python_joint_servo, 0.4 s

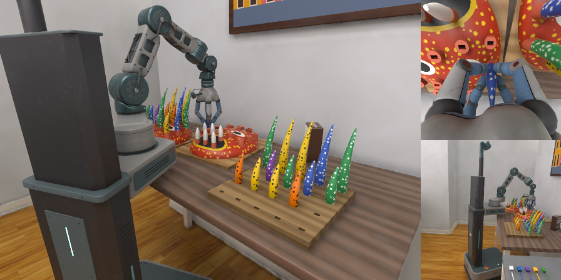R joints -36 65 22 108 -2 49 -53, 526 -79 909, 2 1 -100, 90 43 2, 20, tips 0 -18 157, 20 0 157, 0 20 157, -19 0 156. Torso joints 587. Base. Camera -567 -506 1203, 88 34 -32, 35 -94 -3
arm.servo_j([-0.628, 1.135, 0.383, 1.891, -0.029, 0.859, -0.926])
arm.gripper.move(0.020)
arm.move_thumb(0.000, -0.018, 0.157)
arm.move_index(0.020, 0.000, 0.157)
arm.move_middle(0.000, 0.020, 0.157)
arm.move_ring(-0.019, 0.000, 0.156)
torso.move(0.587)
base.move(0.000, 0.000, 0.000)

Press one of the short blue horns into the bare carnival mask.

arm.servo_j([-0.623, 1.114, 0.349, 1.866, -0.008, 0.921, -0.925])
arm.gripper.move(0.035)
arm.move_thumb(0.000, -0.027, 0.157)
arm.move_index(0.027, 0.000, 0.157)
arm.move_middle(0.000, 0.027, 0.158)
arm.move_ring(-0.027, 0.000, 0.157)
